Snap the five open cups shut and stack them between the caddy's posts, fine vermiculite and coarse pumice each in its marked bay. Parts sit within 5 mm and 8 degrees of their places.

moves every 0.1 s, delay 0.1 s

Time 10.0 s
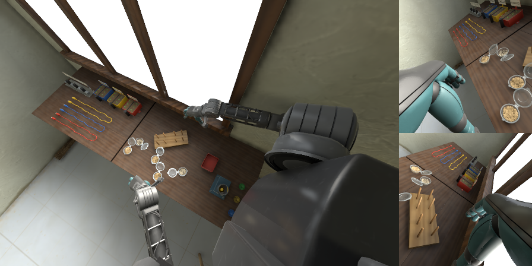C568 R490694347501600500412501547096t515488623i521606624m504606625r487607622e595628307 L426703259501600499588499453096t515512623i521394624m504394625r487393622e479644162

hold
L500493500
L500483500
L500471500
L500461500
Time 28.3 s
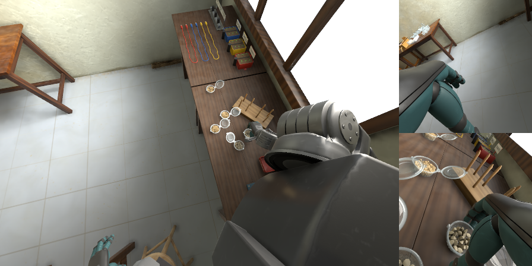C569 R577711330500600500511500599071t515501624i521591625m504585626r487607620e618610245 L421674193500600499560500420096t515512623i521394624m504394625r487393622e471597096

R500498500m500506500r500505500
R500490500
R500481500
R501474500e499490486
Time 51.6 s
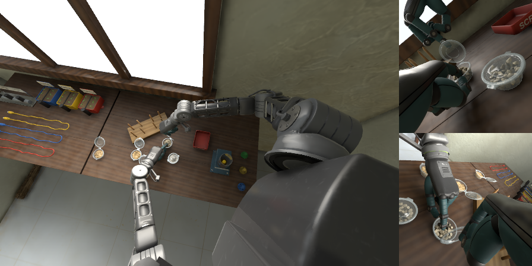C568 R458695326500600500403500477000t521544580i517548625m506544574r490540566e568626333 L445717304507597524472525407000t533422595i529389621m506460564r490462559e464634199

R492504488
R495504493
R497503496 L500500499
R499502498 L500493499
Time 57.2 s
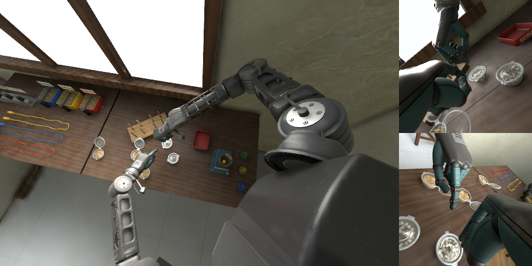C568 R453695319500600500403500477000t521544580i517547624m506544574r490540566e552605351 L435699290507597523472524407000t533422595i529390621m506460564r490462559e455635178

Re486482507
R500500499e486482506
Re486484505
hold
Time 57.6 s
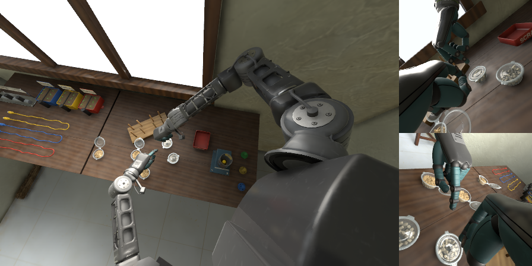C568 R453695319499600500403500478000t521544580i517547624m506544574r490540566e546598354 L435699290507597523472524407000t533422595i529390621m506460564r490462559e455635178

hold
hold
R492499503501504503500 L493493497500497500500
R484498506502509506500 L485487494500494500500
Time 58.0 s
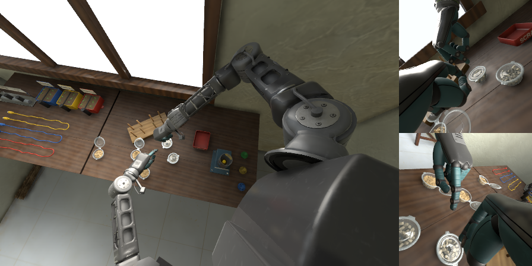C568 R453695319500600500403500478000t521544580i517547624m506544574r490540566e544595355 L435699290507597523472524407000t533422595i529390621m506460564r490462559e455635178

R478498507503514509500 L478486491500491500500
R475498508503516510500 L476490491500490500500
R475497509502516511500 L476494491500490500500
R474497510502516512500 L475497491500490500500
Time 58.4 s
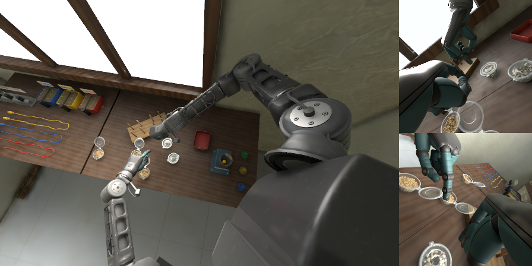C568 R444694322489599505401490494000t521544580i517547624m506544574r490540566e546604351 L427694287504597524482524404000t533422595i529390621m506460564r490462559e454634173

R474497509501517512500 L475501490500490500500
R474498508501517512500e497526480 L475503490500490500500
R474498508500516512500 L475506491500490500500
R475498509500515512500 L475509491500490500500
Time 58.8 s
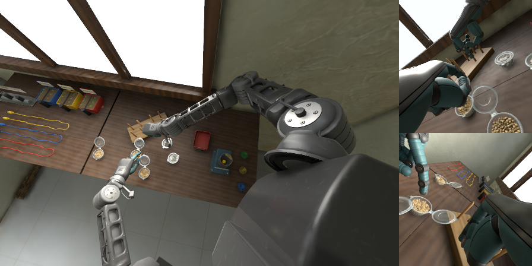C568 R433693326475596511405474517000t521544580i517547624m506544574r490540566e546616343 L416694283501597524496524403000t533422595i529390621m506460564r490462559e453633171

R478498508500514511500 L478514492500491500500
R481498506500511510500 L482515493500493500500
R489499504500507506500 L490511496500496500500
R496500502
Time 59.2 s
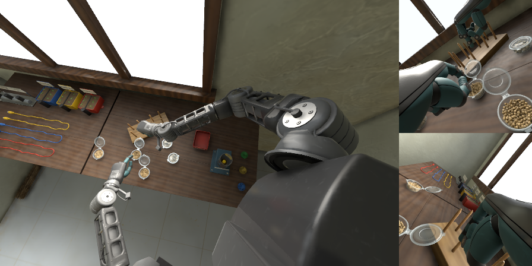C568 R423692329463591516415459535000t521544580i517547624m506544574r490540566e543625334 L407699279498597524509524403000t533422595i529390621m506460564r490462559e453634172

hold
hold
R499507498 L500508503
R498515497 L500517505
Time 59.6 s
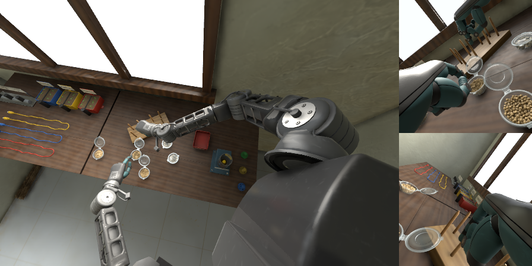C568 R422692330462591517417458537000t521544580i517547624m506544574r490540566e543626333 L406700279498597524510524403000t533422595i529390621m506460564r490462559e453634172

R498520495 L501523507
R498519495 L501524507500500501500
R499517495 L501522506
R500514497 L501518505
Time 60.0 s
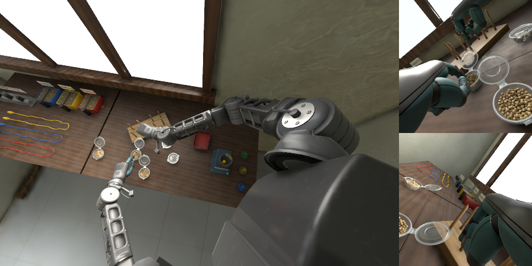C568 R421699328462591517417458537000t521544580i517547624m506544574r490540566e541629329 L406709281498597524510524403000t533422595i529390621m506460564r490462559e454634179

R499510497e496502496 L501514504
R499508498 L500511504
R498507498 L500510503
R499507497 L501509503
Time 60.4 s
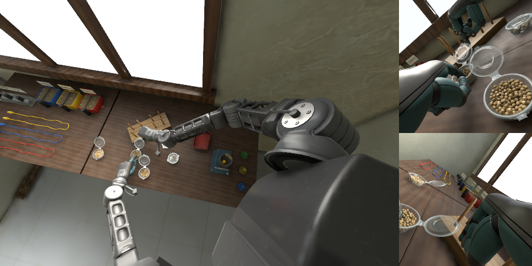C568 R421704327462591517417458537000t521544580i517547624m506544574r490540566e539631326 L407715283497597524510524403000t533422595i529390621m506460564r490462559e456634185

R499501494 L501507501
R499494493 L501504500500500500500
R498488489 Li500502501
R497485487 Li500503501
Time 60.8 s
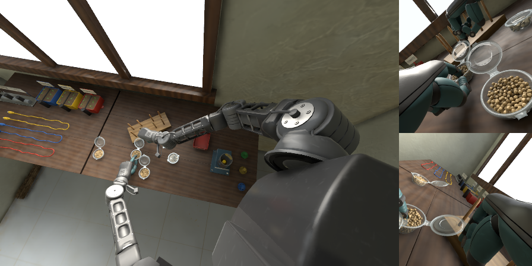C568 R420704324462591517417458537000t521544580i517547624m506544574r490540566e539631325 L407717284497597525510525404000t533422595i529388621m506460564r490462559e456634187

R494484483
R492485481
R489488477 Li500503501
R488492475e487501492 Li500503501
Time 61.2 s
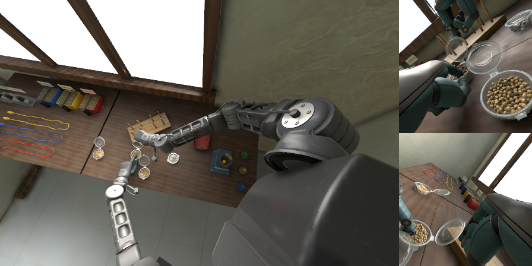C568 R418698318462591517417458537000t521544580i517547624m506544574r490540566e538631325 L407717284497597525510525404000t533422595i529389621m506460564r490462559e456634187

R488495474 Li500504502
R489498476
R491501480
R493503485 L501503498
